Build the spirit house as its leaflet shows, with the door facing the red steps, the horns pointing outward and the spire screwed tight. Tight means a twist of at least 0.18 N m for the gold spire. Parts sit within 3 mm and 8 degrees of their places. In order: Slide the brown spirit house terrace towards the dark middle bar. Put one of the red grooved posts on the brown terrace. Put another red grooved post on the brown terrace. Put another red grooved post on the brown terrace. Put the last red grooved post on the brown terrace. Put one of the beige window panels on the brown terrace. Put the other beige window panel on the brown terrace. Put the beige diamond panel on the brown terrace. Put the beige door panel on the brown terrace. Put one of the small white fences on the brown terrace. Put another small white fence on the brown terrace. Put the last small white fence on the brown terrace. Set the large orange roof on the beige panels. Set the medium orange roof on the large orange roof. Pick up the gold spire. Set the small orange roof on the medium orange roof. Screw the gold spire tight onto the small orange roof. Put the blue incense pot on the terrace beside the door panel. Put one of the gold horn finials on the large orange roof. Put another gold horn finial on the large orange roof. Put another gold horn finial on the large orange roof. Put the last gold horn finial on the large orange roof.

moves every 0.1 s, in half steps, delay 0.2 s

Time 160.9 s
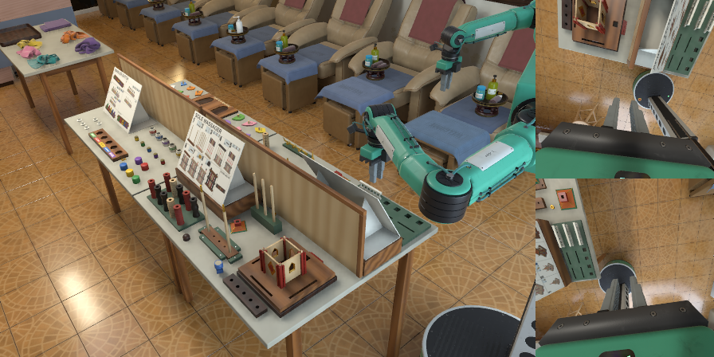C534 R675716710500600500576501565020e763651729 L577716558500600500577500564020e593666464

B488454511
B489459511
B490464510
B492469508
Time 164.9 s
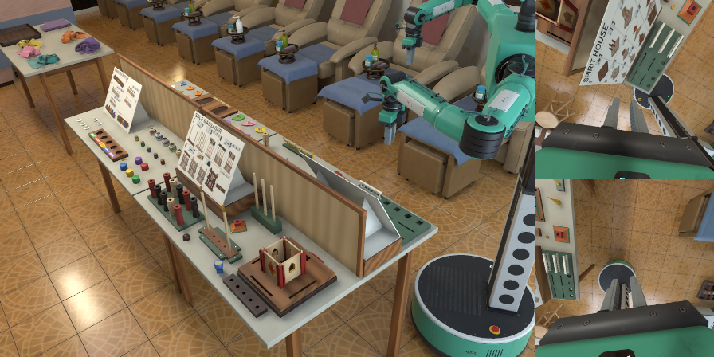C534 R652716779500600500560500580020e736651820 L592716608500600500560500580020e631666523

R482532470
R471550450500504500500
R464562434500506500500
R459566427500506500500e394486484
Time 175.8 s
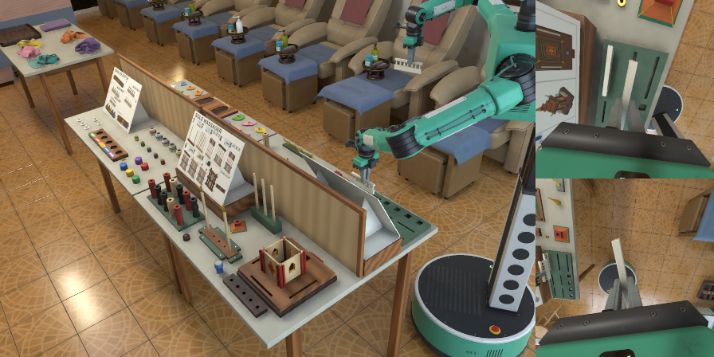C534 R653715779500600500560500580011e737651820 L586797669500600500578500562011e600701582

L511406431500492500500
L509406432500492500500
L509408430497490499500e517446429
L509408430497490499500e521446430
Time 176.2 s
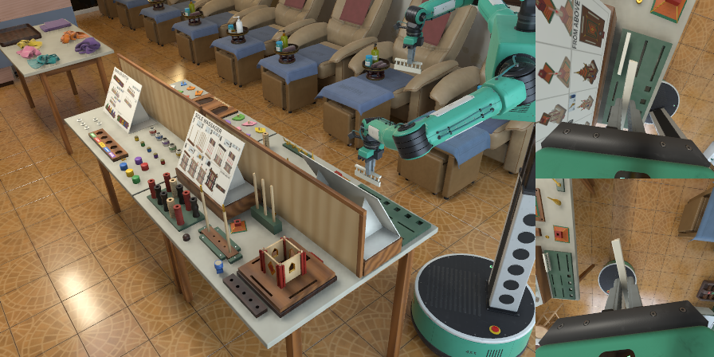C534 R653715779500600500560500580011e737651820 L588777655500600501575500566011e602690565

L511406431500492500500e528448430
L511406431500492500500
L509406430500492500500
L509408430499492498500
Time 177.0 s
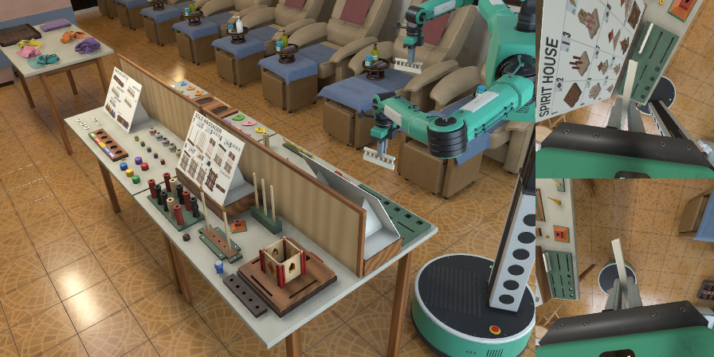C534 R653715779500600500560500580011e737651820 L591738626500600500566500575011e619672535

L511414436499492498500e552470458
L509430449500494500500
L505452465500496500500
L503474482
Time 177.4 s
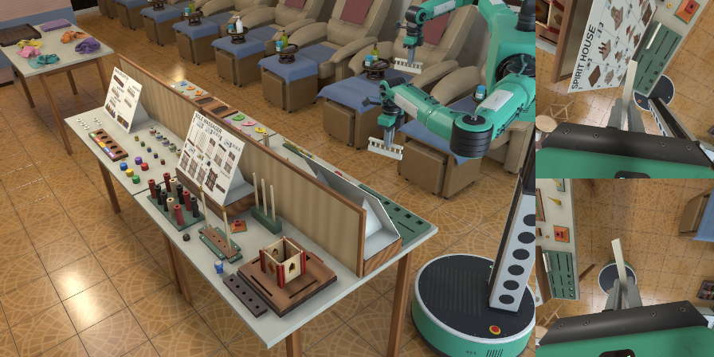C534 R653715779500600500560500580011e737651820 L593720612499600500561500579011e630666525

hold
hold
hold
hold
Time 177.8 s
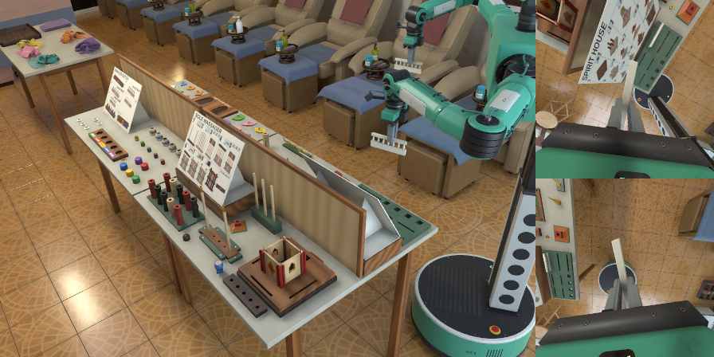C534 R653715779500600500560500580011e737651820 L593715609500600500560500580011e631665524

L503498497
B499502500
B494509499
B486520498
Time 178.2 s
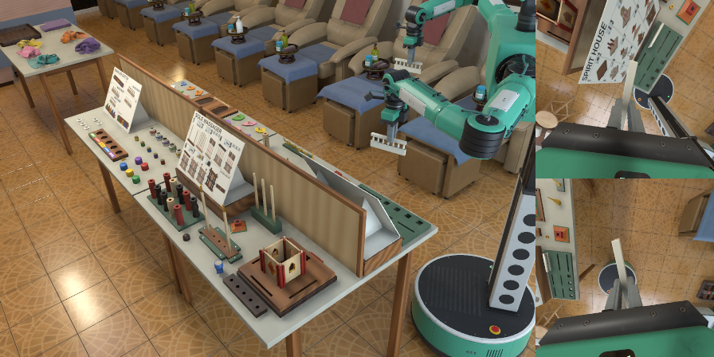C534 R653715779500600500560500580011e737651820 L593715609500600500560500580011e632665523

B479530498
B474539498
B469546497
B465551496
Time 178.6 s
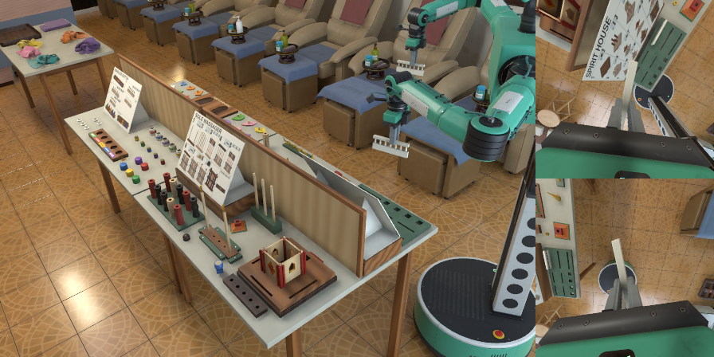C534 R657715766500600500560500580011e741651806 L597715597500600500561500580011e635665509

B464554496
B464555496
B465552496
B467548497
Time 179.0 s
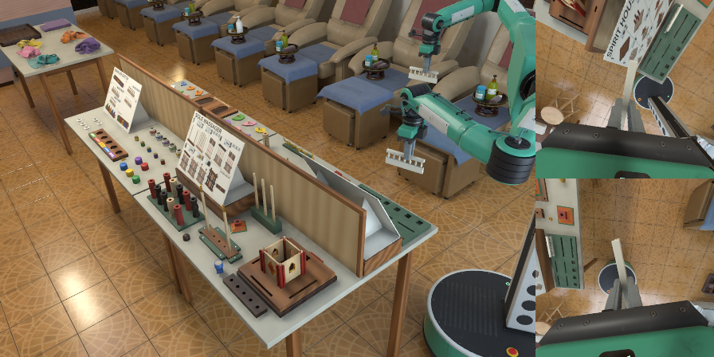C534 R665715743500600500561500579011e750651780 L602715574499600500561500579011e639665485

B470543497
B475536498
B482526498
B490516499
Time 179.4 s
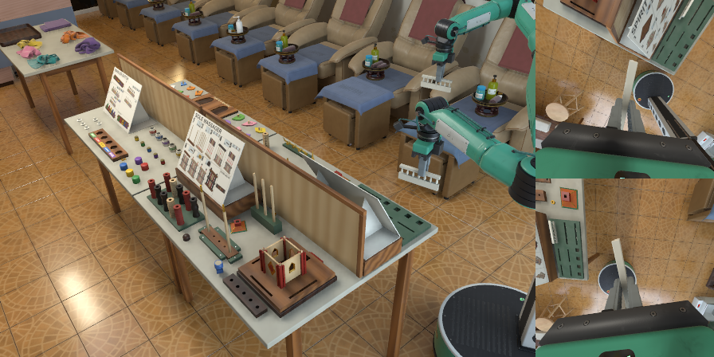C534 R671715720500600500562500579011e756651758 L607715552500600500562500578011e643665464

hold
hold
hold
hold
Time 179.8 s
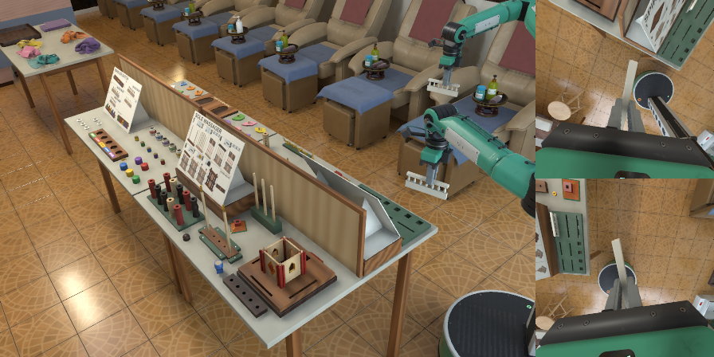C534 R673715714500600500562500579011e758651753 L608715546500600500562500578011e644665460

hold
hold
hold
hold
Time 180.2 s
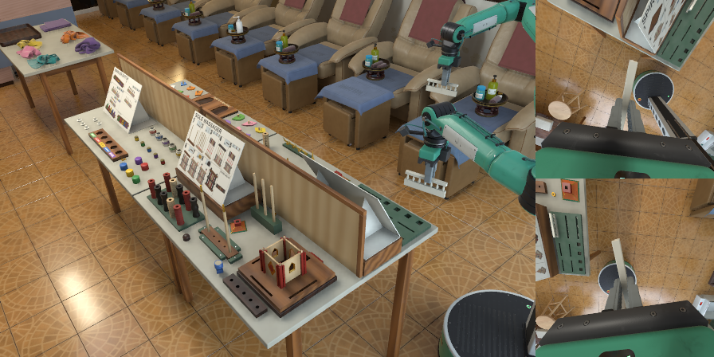C534 R673715715500600500562500579011e758651753 L609715546500600500562500578011e644665459

hold
hold
hold
B501502500
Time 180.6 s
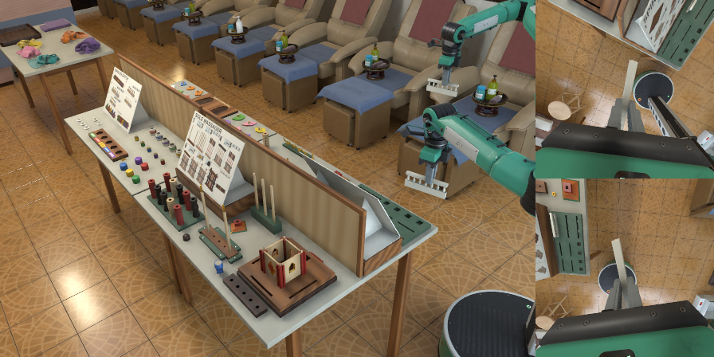C534 R673715715500600500562500579011e758651753 L608715546500600500562500578011e644665460

B504506500
B508512500
B512518499
B515523499
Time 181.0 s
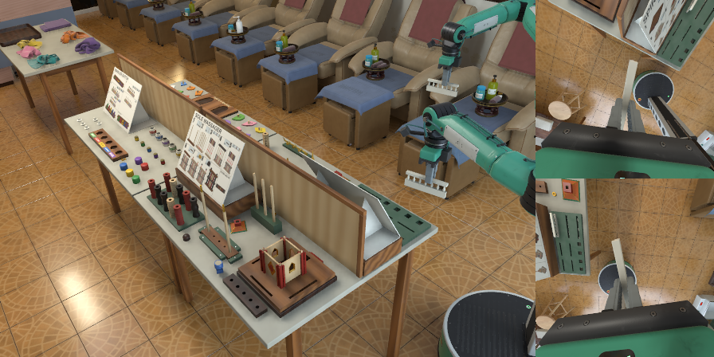C534 R672715713499600500562501579011e755651751 L607715545499600500562501578011e642665458

B519528499
B523533499
B526538499
B528543499
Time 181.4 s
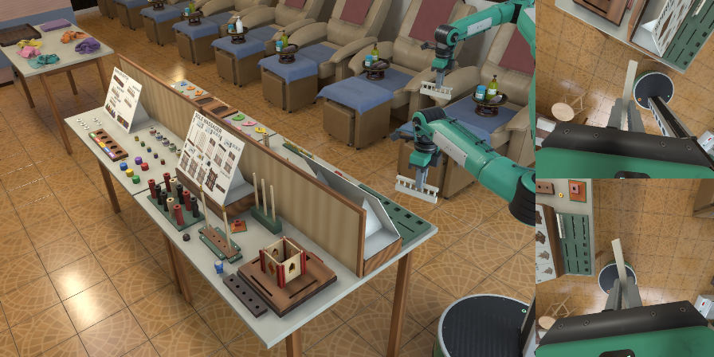C534 R661715707500600500562500578011e744651743 L596715538500600500562500578011e630665450

B531547499
B534550499
B536553499
B538556498
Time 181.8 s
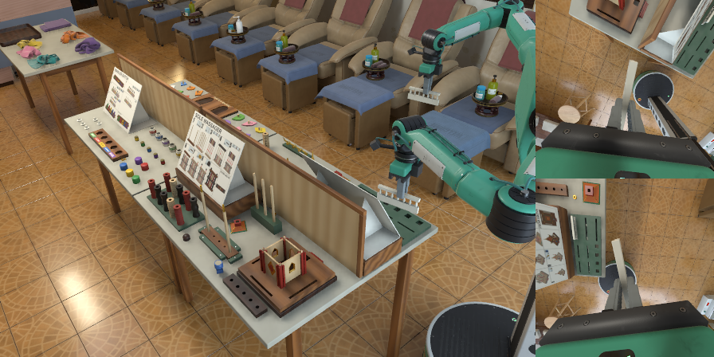C534 R644715694500600500562500578011e725651730 L578715526499600500563500578011e610665437

B539558498
B540560498
B541562498
B541562498
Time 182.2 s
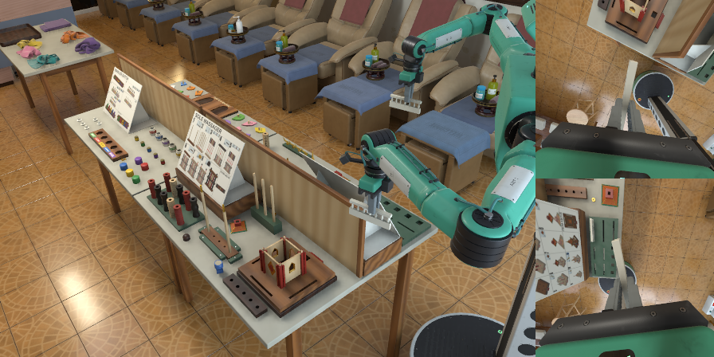C534 R620715678500600500563500578011e702651713 L554715510500600500563500578011e585665421

B541562499
B541561499
B541560498
B540558498
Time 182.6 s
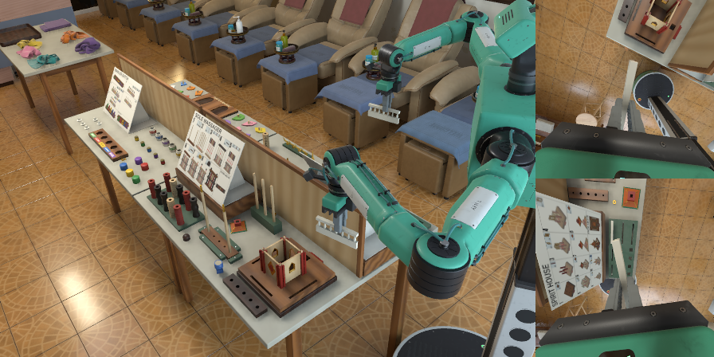C534 R594715660500600500563500578011e677651695 L527715492500600500563500577011e558665403

B538556498
B536554499
B534551499
B532547499
